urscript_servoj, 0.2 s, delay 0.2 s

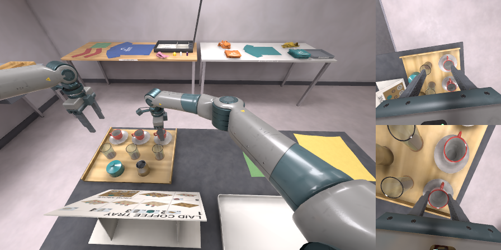R joints 78 -7 -93 54 -100 81 146, 680 117 56, 0 0 -100, 100 9 0, 57. L joints 101 55 -109 89 -83 80 -62, 651 417 197, 0 0 -100, 100 -8 0, 82. Torso joints 804. Base. Camera 148 -10 680, 69 -3 -72, -5 -100 0
servoj([1.3535, -0.1214, -1.6280, 0.9347, -1.7366, 1.4159, 2.5557]) # right
rq_move(141) # right
servoj([1.7679, 0.9620, -1.9007, 1.5527, -1.4541, 1.3926, -1.0901]) # left
rq_move(92) # left
set_torso([0.804])
set_base([0.000, 0.000, 0.0000])

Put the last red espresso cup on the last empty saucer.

servoj([1.3383, -0.1254, -1.6349, 0.9203, -1.7452, 1.4006, 2.5479]) # right
rq_move(151) # right
set_base([0.000, 0.000, 0.0001])
